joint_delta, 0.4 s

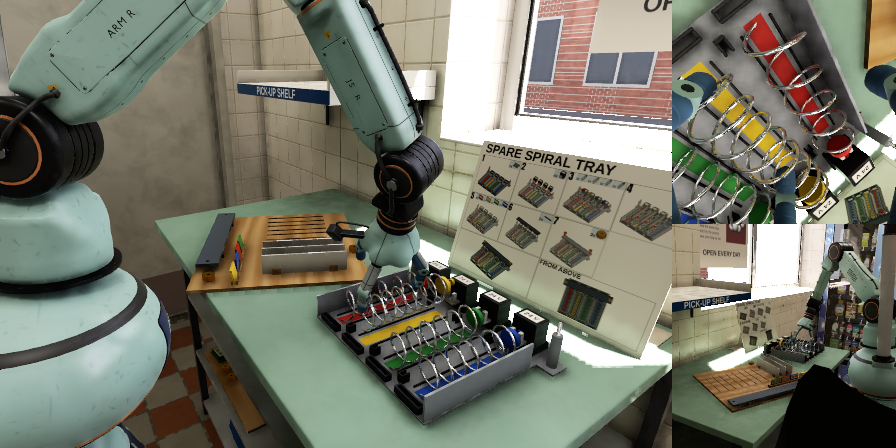R joints 31 39 110 44 41 -92, 439 -146 94, 16 39 -91, 89 34 30, 109, tips 0 -60 147, 60 35 147, -49 30 148. Torso joints 313. Base. Camera 8 -653 451, 52 78 -35, 83 -56 0

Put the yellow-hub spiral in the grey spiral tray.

R512513492528521480485t500505500i500500500m508493500 B500500500
